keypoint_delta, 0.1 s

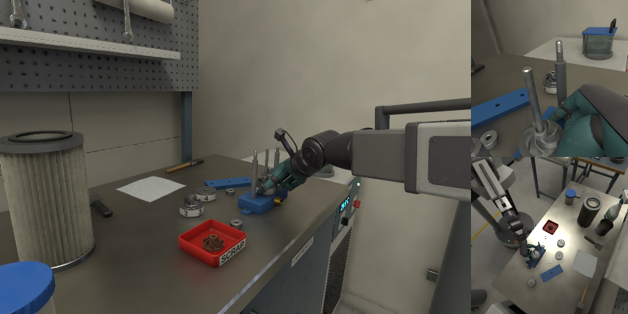R 96 270 704, -63 74 24, 41 5 91, 41, tips 15 4 122, 15 86 122, 7 34 81, -8 30 71, -18 30 64. Base. Camera 319, 1 26 96, 100 -4 0

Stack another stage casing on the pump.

R505492496t500502500i500502500m499502504r500501503l500501504 B500500500
